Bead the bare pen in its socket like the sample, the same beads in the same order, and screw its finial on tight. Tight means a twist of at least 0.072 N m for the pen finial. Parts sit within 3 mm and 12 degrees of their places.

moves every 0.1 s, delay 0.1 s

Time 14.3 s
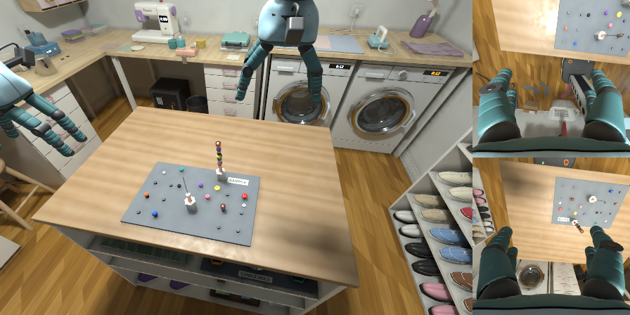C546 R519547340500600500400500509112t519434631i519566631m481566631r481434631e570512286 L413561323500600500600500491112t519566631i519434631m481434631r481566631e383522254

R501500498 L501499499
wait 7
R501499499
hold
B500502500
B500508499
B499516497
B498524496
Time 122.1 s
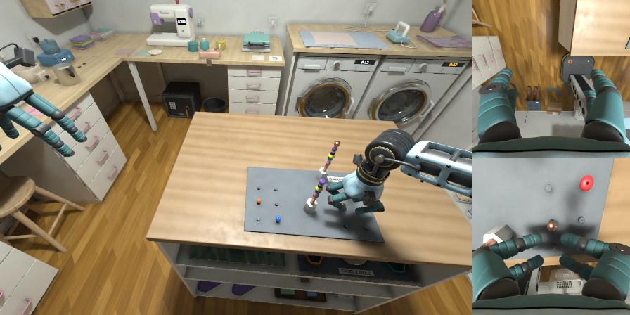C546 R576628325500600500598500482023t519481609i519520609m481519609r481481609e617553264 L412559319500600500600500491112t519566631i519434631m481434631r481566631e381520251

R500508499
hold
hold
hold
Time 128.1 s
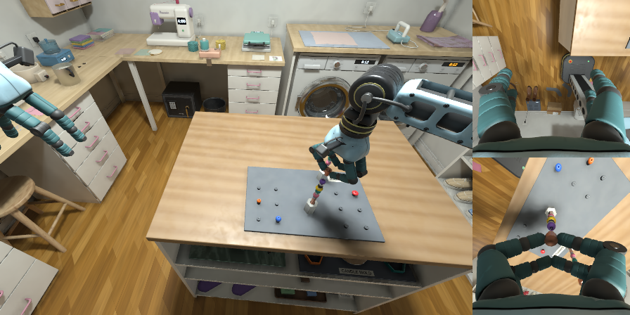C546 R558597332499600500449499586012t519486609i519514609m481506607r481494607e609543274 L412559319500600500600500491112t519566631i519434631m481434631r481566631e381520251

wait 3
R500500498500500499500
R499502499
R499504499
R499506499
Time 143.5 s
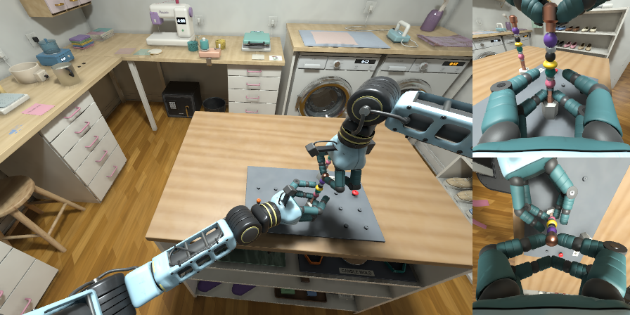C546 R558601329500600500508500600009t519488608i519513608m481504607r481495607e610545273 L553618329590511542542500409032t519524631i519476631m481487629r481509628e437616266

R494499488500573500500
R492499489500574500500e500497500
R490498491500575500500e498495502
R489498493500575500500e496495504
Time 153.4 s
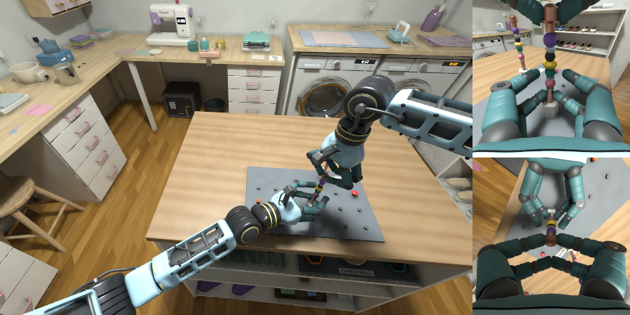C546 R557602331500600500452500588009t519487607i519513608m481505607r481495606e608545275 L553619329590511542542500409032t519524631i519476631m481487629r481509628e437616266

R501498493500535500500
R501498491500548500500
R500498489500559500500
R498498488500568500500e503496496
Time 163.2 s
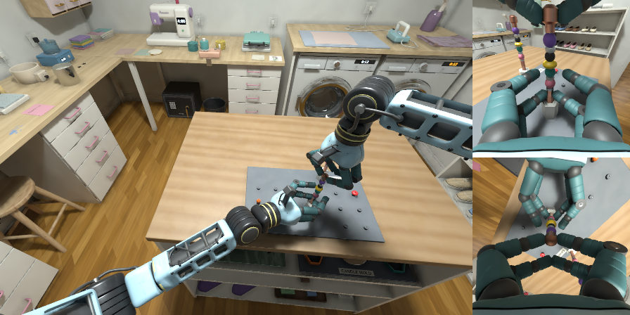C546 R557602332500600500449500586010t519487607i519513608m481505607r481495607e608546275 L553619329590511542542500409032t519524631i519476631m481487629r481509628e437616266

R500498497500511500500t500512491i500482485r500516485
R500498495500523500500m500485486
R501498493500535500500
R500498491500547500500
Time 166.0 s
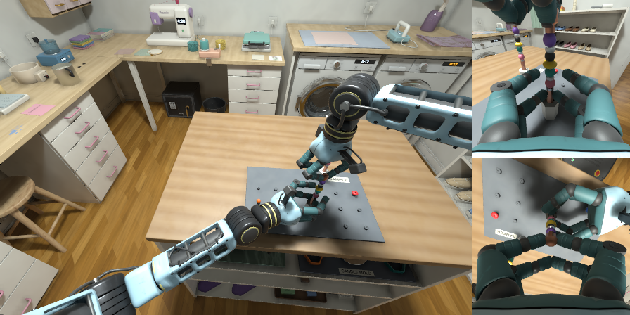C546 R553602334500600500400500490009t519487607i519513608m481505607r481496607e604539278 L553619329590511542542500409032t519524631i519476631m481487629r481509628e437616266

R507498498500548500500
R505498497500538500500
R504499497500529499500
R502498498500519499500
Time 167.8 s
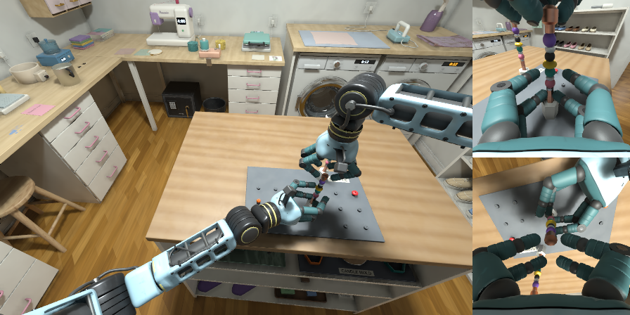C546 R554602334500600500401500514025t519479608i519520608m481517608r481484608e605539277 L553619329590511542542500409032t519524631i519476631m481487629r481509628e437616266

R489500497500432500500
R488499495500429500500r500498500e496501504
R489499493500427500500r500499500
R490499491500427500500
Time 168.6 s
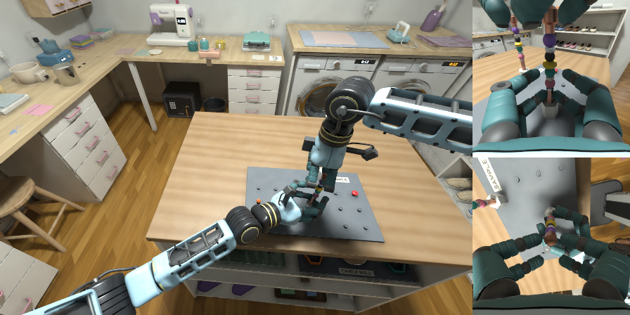C546 R548602330500600500491500400021t519481609i519519609m481518609r481481609e604542278 L553619329590511542542500409032t519524631i519476631m481487629r481509628e437616266

R502499488500427500500e506500494
R504499488500428500500
R506500489500427500500
R508500491500427500500
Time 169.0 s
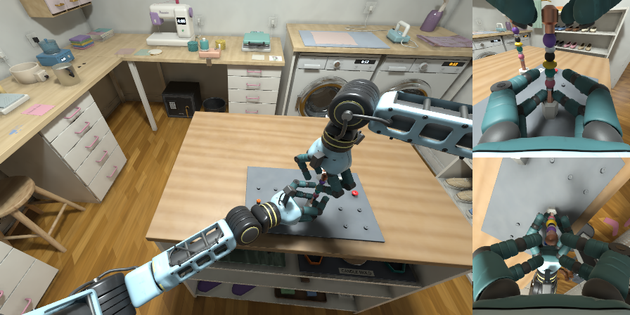C546 R549602326500600500568500426021t519481609i519519609m481519609r481481609e607542276 L553619329590511542542500409032t519524631i519476631m481487629r481509628e437616266

R510500493499427500500
R510499495499427500500
R510499498500427500500e506503494
R510499500500427500500e505502495
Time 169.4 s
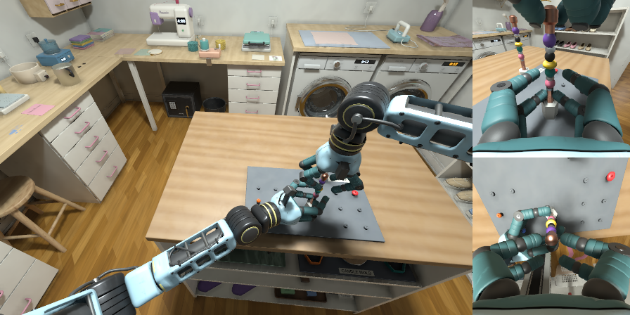C546 R553602325500600500600500501021t519481609i519519609m481519609r481481609e609544274 L553619329590511542542500409032t519524631i519476631m481487629r481509628e437616266

R510499503500427500500e504502496
R510499504500427500500e502502498
R508499507500427500500e500501500
R506499508500427500500
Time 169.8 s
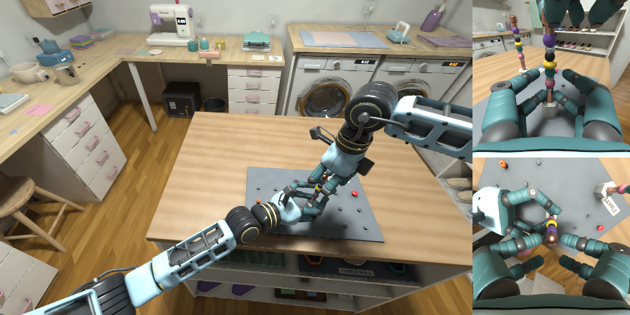C546 R556602326500600500567500574021t519481609i519519609m481519609r481481609e610545272 L553619329590511542542500409032t519524631i519476631m481487629r481509628e437616266

R504500509500427500500
R502500510500429500500
R500500509500435500500
R498499508500443500500
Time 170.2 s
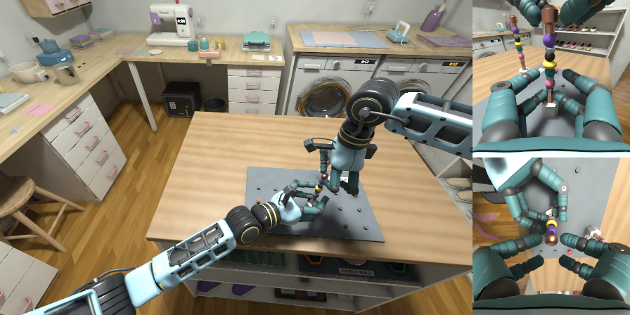C546 R558602329500600500501500600021t519481609i519519609m481519609r481481609e610545273 L553619329590511542542500409032t519524631i519476631m481487629r481509628e437616266

R497499506500456500500
R497499504500468500500
R498499501500481500500
R499499500
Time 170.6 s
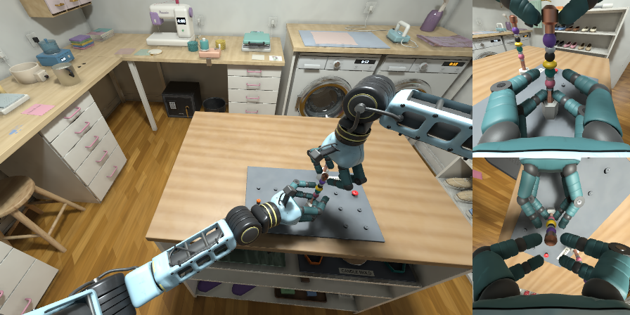C546 R557602332500600499452501588021t519481609i519519609m481519609r481481609e608546275 L553619329590511542542500409032t519524631i519476631m481487629r481509628e437616266

hold
hold
hold
Rt500505500i500495500m500495500r500505500
hold
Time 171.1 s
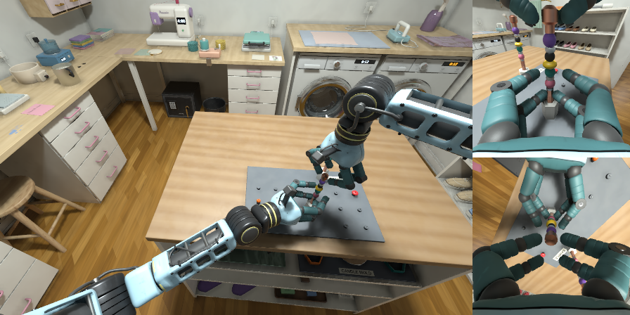C546 R557602332500600499449500586020t519482609i519518609m481518609r481482609e608546275 L553619329590511542542500409032t519524631i519476631m481487629r481509628e437616266

Rt500505500i500495500r500505500
Ri500495500m500495500r500505500
Rt500499500i500501500m500495500r500505500
Ri500501500r500505500
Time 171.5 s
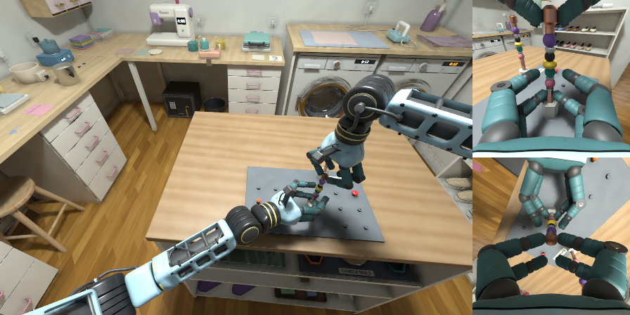C546 R557601332500600499449500586013t519486609i519514610m481512609r481488609e608546275 L553619329590511542542500409032t519524631i519476631m481487629r481509628e437616266

Rm500495500r500505500
Rm500495501r500505501
Rr500505500
Rt500503499i500496498m500497498r500503498
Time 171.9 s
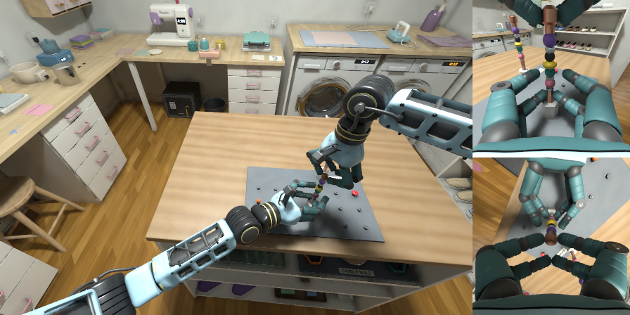C546 R557602332500600499449500586015t519485609i519516609m481507610r481494610e608546275 L553619329590511542542500409032t519524631i519476631m481487629r481509628e437616266

Rt500508495i500487492m500490491r500510491
Rt500513491i500481485m500484484r500516484
Rt500513489i500481483m500483483r500517483
R499499498501507500500t500513490i500481484e500497500
R500499496501515500500m500484485
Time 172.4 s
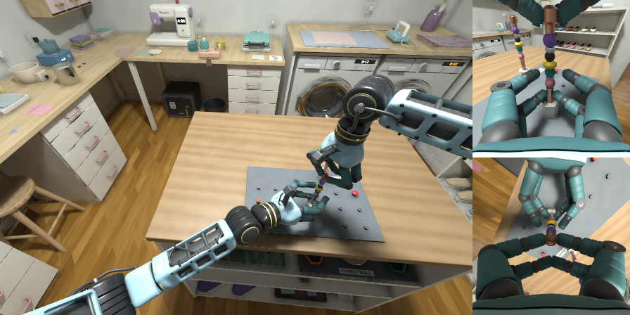C546 R557602332500600499450500586009t519487608i519513608m481505607r481496607e608546275 L553619329590511542542500409032t519524631i519476631m481487629r481509628e437616266

R501499494501528500500
R501499492500540500500
R500499490500554500500
R499499488500564500500e503498496
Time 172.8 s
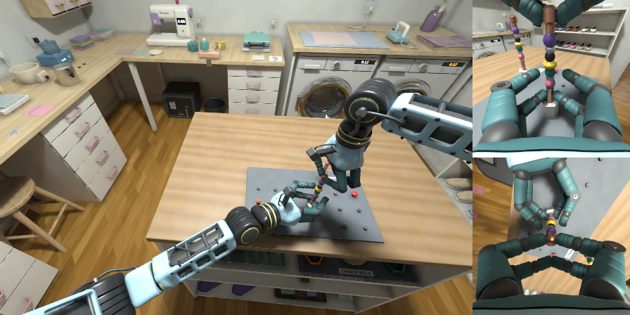C546 R558603330500600500489500599009t519487608i519512608m481505607r481496607e610546273 L553619329590511542542500409032t519524631i519476631m481487629r481509628e437616266

R496499488500571500500e502497497
R494499488500574500500e501496498
R492498489500575500500e500495499
R490499490500575500500
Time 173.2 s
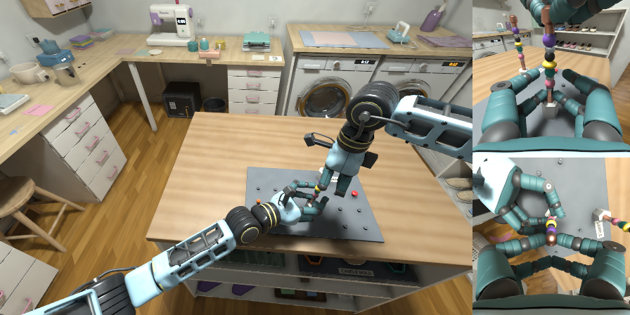C546 R556602326500600500565500576009t519487608i519513608m481505607r481496607e610545272 L553619329590511542542500409032t519524631i519476631m481487629r481509628e437616266

R489499493500574500500
R487499495500574500500
R487499498500574500500
R487499500500575500500e492495508
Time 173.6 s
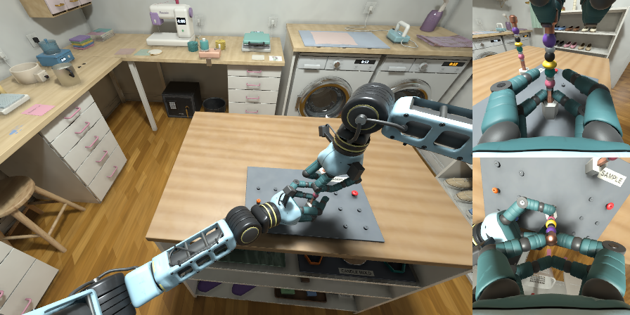C546 R553602325500600500599500512009t519487608i519513608m481505607r481496607e610544273 L553619329590511542542500409032t519524631i519476631m481487629r481509628e437616266

R488499503500575500500
R488498505501575500500
R490499507501575500500
R492499509501575500500
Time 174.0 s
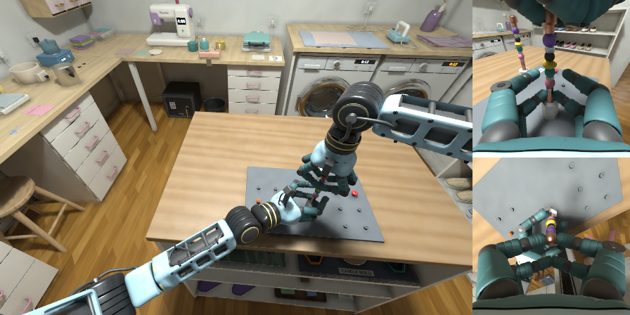C546 R549602326500600500567500426009t519487608i519513608m481505607r481496607e607543276 L553619329590511542542500409032t519524631i519476631m481487629r481509628e437616266

R494499510500575500500e491495508
R497498510500574500500
R499498511500574500500
R502499510500574500500
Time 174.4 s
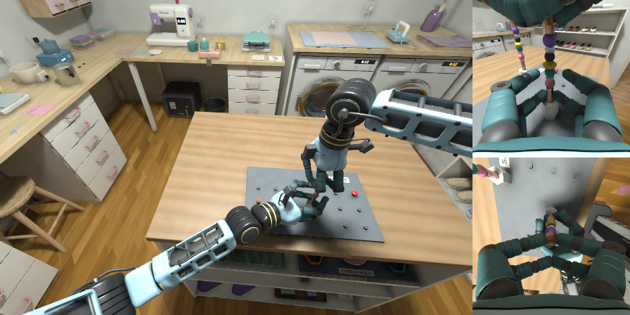C546 R548602330500600500488500401009t519487608i519513608m481505607r481496607e604541278 L553619329590511542542500409032t519524631i519476631m481487629r481509628e437616266

R504499509500575500500
R506499508500575499500
R508499506500575499500e499496500
R510498504500574499500e500493498
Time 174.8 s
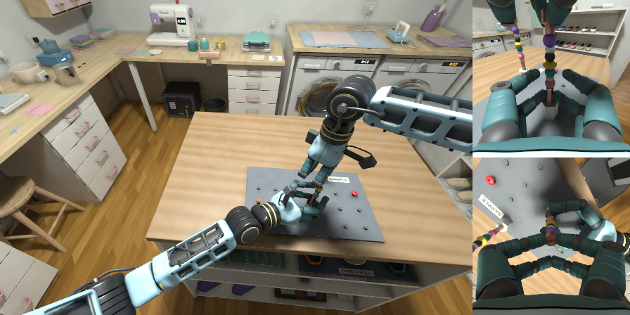C546 R550602333500600500417500444009t519487608i519512608m481505607r481496607e604541279 L553619329590511542542500409032t519524631i519476631m481487629r481509628e437616266

R510498502501569500500
R509498500501562500500
R507498498500552500500
R506499498500543500500
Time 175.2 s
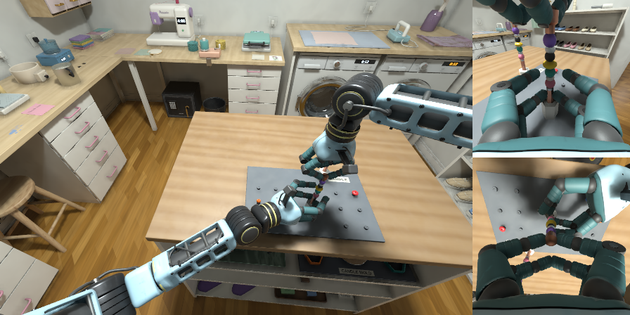C546 R554602334500600500401500514009t519487608i519513608m481505607r481496607e605539277 L553619329590511542542500409032t519524631i519476631m481487629r481509628e437616266

R504499497500533500500
R503499497500524500500
R501499498500514499500
hold
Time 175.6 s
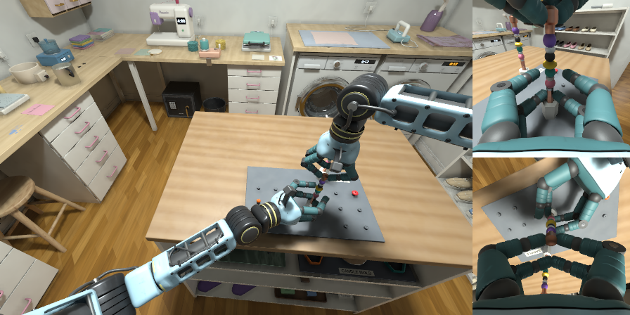C546 R555602334500600500410500544009t519487608i519513608m481505607r481496607e606539276 L553619329590511542542500409032t519524631i519476631m481487629r481509628e437616266

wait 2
R499498499500500500500
hold
Rt500506496i500490493m500491493r500509493
R499499499500498500500t500500499i500500499m500501500r500501500
R498499499500496500500t500498500i500502500m500502500r500498500
R498499499500493500500t500496500i500504500m500504500r500496500
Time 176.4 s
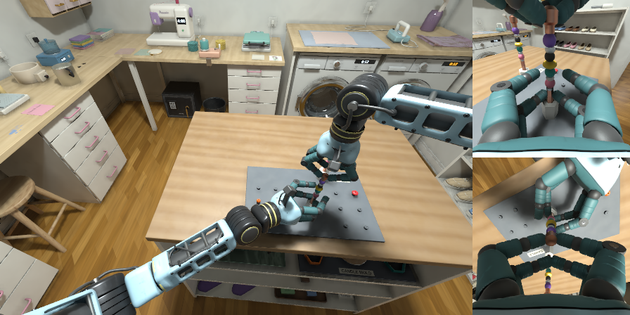C546 R555602334500600500411500545012t519486608i519514609m481507608r481495608e606539276 L553619329590511542542500409032t519524631i519476631m481487629r481509628e437616266

R497499500500485500500t500493500i500506500m500510500r500488500
R495499500500475500500t500493500i500507500m500510500
R493499500500461500500t500497501i500502500m500508501r500491501
R491499499500447500500t500501501m500505501
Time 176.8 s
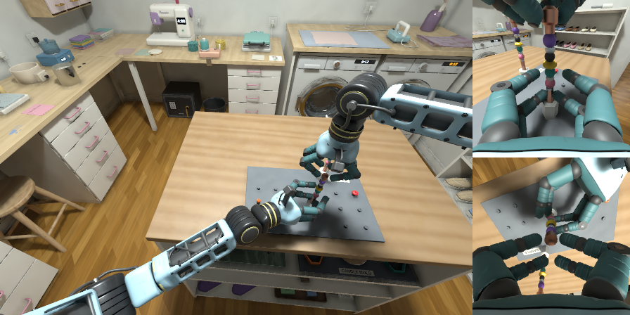C546 R554602334500600500404500527025t519479608i519520609m481515608r481485608e605540277 L553619329590511542542500409032t519524631i519476631m481487629r481509628e437616266

R489499498500436500500e494501506
R489500496500430500500t500502500e495500505
R489500494500428500500r500499500
R490500492500427500500
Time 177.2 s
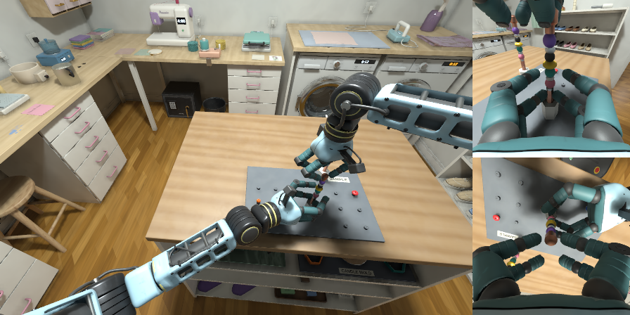C546 R551602334500600500410500457022t519481609i519519609m481519609r481482609e604540278 L553619329590511542542500409032t519524631i519476631m481487629r481509628e437615266

R491499490500427500500
R493499489500427500500
R496499488500427500500
R498499488500427500500e505503496
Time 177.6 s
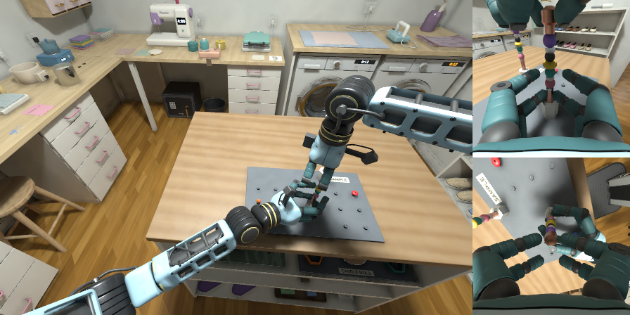C546 R548602331500600500471500404021t519481609i519519609m481519609r481481609e604542278 L553619329590511542542500409032t519524631i519476631m481487629r481509628e437616266

R501500487500427500500e505500495
R503499488500428500500
R505499489500428500500
R507499490500427500500
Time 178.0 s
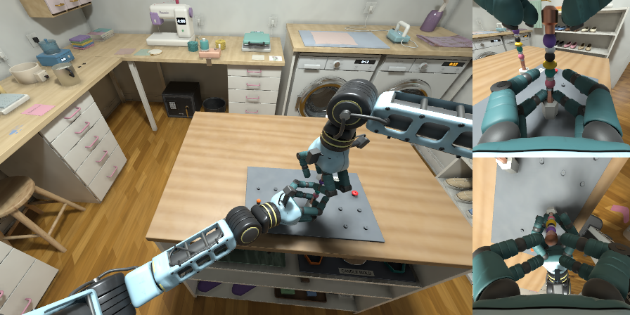C546 R549602327500600500551500414021t519481609i519519609m481519609r481481609e607542276 L553619329590511542542500409032t519524631i519476631m481487629r481509628e437616266

R509500492500427500500
R510499494500427500500
R510499497500427500500
R510499499500427500500e504500495
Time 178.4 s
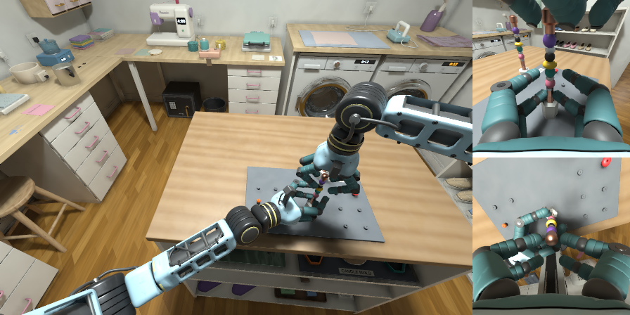C546 R552602325500600500598500480021t519481609i519519609m481519609r481481609e609544274 L553619329590511542542500409032t519524631i519476631m481487629r481509628e437616266

R510500501500427500500
R510500503500427500500
R509499506500427500500
R507499508500427499500
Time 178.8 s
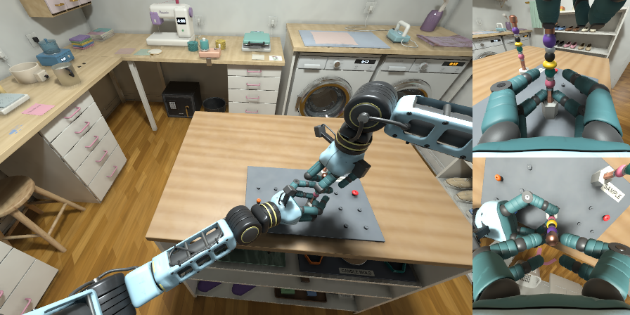C546 R556601326500600500581500559021t519481609i519519609m481519609r481481609e611544272 L553618329590511542542500409032t519524631i519476631m481487629r481509628e437616266

R505499509500427499500
R503499510500427500500e496500505
R501499509500431500500
R499499508500439500500
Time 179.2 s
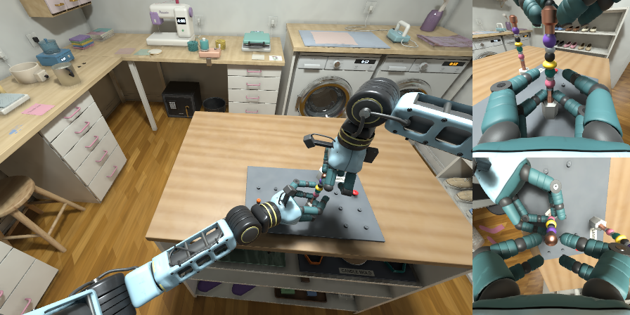C546 R558601329500600500511500599021t519481609i519519609m481519609r481481609e610545273 L553618329590511542542500409032t519524631i519476631m481487629r481509628e437615266

R498500506500450500500
R497500505500462500500
R497499503500474500500
R498499501
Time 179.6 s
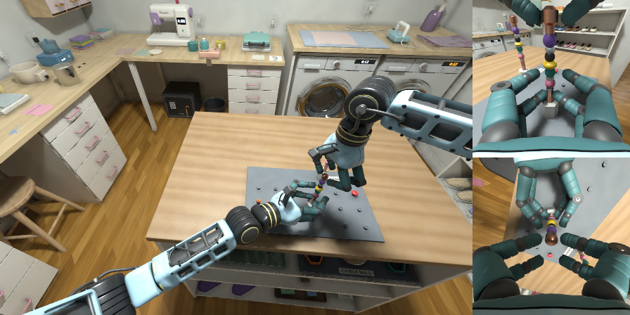C546 R557602331500600500456500590021t519481609i519519609m481519609r481481609e608546275 L553619329590511542542500409032t519524631i519476631m481487629r481509628e437616266

hold
hold
hold
Rt500505500i500495500m500495500r500505500
R499499499501500500500
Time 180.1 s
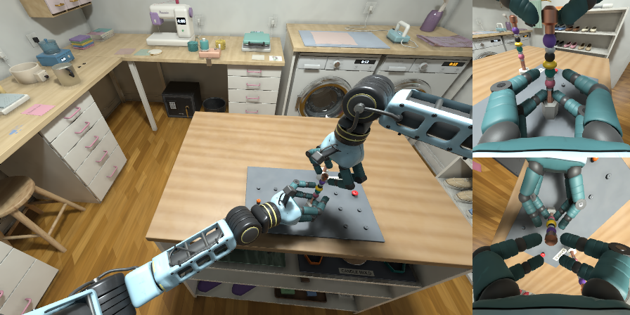C546 R557602332500600500449500586021t519481609i519519609m481519609r481481609e608546275 L553619329590511542542500409032t519524631i519476631m481487629r481509628e437616266

Rt500505500m500495500r500505500
Rt500505500i500495500m500495500r500505500
Rt500499500i500501500m500495500r500505500
Ri500501500m500495500r500505500
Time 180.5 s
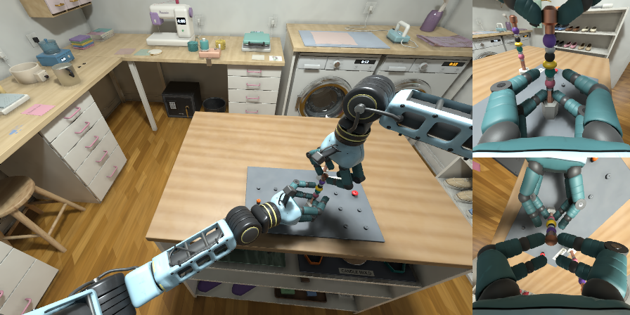C546 R557602332500600500449500586013t519486609i519515609m481513609r481487609e608546275 L553619329590511542542500409032t519524631i519476631m481487629r481509628e437616266

Rt500499499m500495500r500505500
Rm500495500r500505500
R500500498500504500500m500495500r500505500
R500500497500512500500t500505497i500492495m500494495r500506495
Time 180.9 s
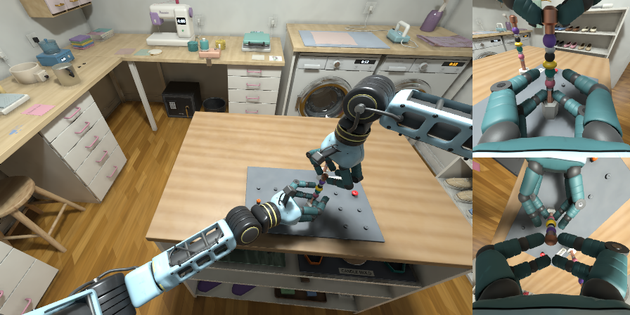C546 R557602332500600500449500586015t519485609i519516609m481507609r481493609e609546275 L553619329590511542542500409032t519524631i519476631m481487629r481509628e437616266

R501500496500519500500t500510492i500485488m500488488r500512488
R501499495500524500500t500513489i500480483m500484482r500516482
R500499495500525500500t500512491i500482485m500485484r500515484
R500498494500526500500m500485486r500515486
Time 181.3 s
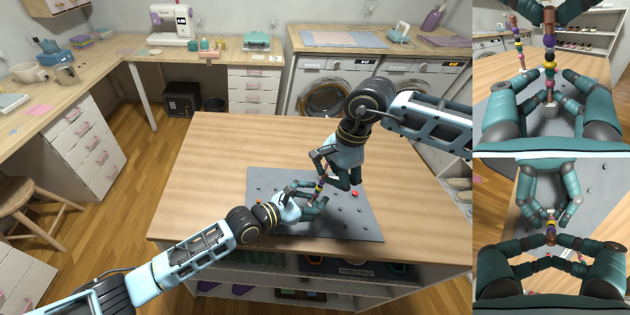C546 R557602331500600500468500595009t519487607i519513607m481505607r481495606e609546274 L553619329590511542542500409032t519524631i519476631m481487629r481509628e437616266

R500498494500526500500
R500498494500526500500e501495498
R499498494500526500500e501495498
R499498494500526500500
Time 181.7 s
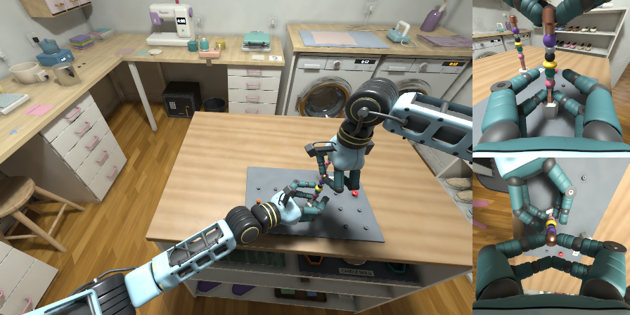C546 R558602329500600500497500600009t519487607i519513608m481505606r481495606e610545273 L553619329590511542542500409032t519524631i519476631m481487629r481509628e437616266

R498498494500526500500
R498498495500525500500
R498498495500525500500
R498498495500525500500
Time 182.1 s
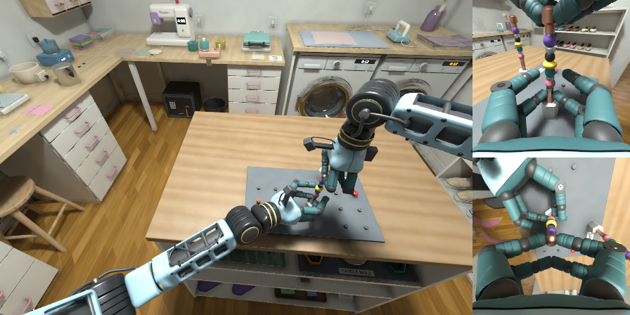C546 R557602328501600500527500596009t519487607i519513608m481505606r481495606e610545273 L553619329590511542542500409032t519524631i519476631m481487629r481509628e437616266

R497498494500526501500
R497498495500526501500
R497498495501526500500
R496498495501526500500
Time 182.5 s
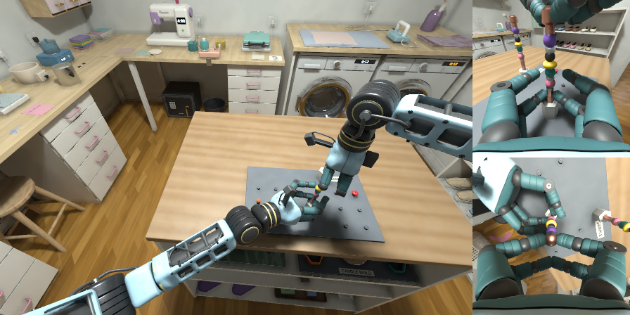C546 R557602327500600500554500584009t519487607i519513608m481505606r481495606e611545272 L553619329590511542542500409032t519524631i519476631m481487629r481509628e437616266

R496498495500526500500
R496498495500526500500
R496498496500525500500
R495499496501525500500
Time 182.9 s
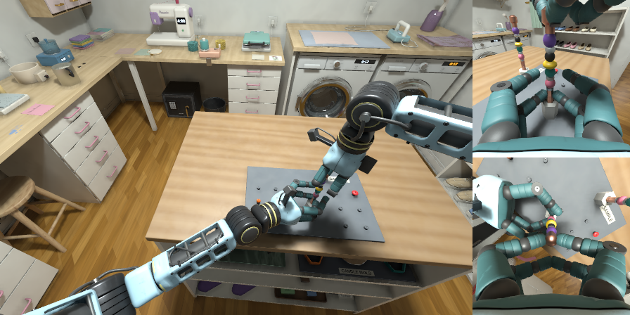C546 R556602326500600500576500565009t519487607i519513608m481505606r481495606e610545272 L553619329590511542542500409032t519524631i519476631m481487629r481509628e437616266

R495499497501525500500
R495498496500526500500e498497502
R495498497500526500500e498496502
R495498497500526500500e498496502
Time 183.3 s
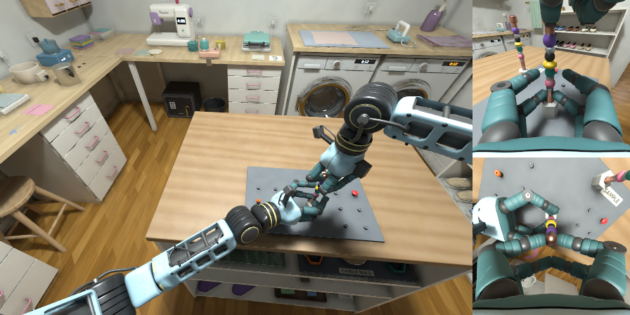C546 R555602325500600500592500540009t519487607i519513608m481505606r481495606e610544273 L553619329590511542542500409032t519524631i519476631m481487629r481509628e437615266

R495499498501526500500e498498502
R494499498501526500500e498498502
R494498498500526500500
R495498498500525500500
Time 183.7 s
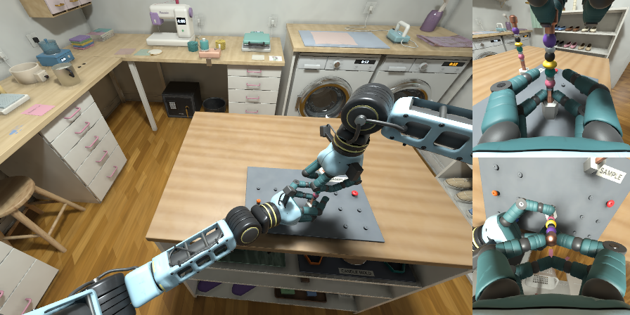C546 R553602325500600500599500511009t519487607i519513608m481505606r481495606e610544273 L553619329590511542542500409032t519524631i519476631m481487629r481509628e437616266

R495498499500525500500
R494498499501526500500
R494499499501526500500
R494499500501526500500
